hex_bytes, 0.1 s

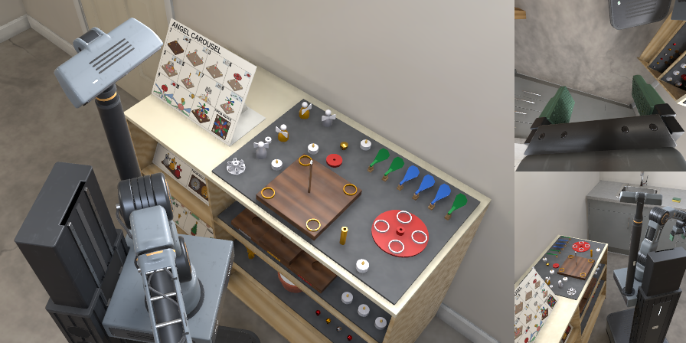R -151 1147 350, 0 100 0, 17 0 99, 94. Base. Camera 1421, -2 76 65, 100 2 0

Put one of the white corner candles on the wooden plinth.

80080080080080080000083980184F
